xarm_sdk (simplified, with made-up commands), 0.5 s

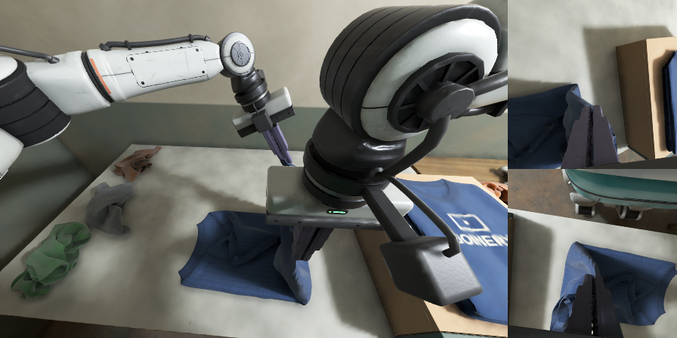R 264 -78 1088, 0 0 -100, 6 100 0, 3. L 500 -85 1087, -3 -47 -88, -6 -88 47, 4. Base. Head 0 43. Camera 153 0 1375, 73 0 -68, 0 -100 0
right.set_servo_cartesian([264.2, -78.2, 1087.6, 179.8, 0.0, 176.4])
right.set_gripper_position(19)
left.set_servo_cartesian([500.3, -85.5, 1086.6, 151.9, 0.1, -3.9])
left.set_gripper_position(25)
base.move(0.0, 0.0, 0.0)
head.move(0.0, 43.1)

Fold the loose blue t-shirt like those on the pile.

right.set_servo_cartesian([257.0, -97.7, 1087.2, 179.8, 0.0, 172.0])
right.set_gripper_position(0)
left.set_servo_cartesian([492.4, -124.2, 1086.7, 152.1, 0.3, -8.0])
left.set_gripper_position(8)
base.move(0.0, 0.0, 3.7)
head.move(-0.2, 43.1)
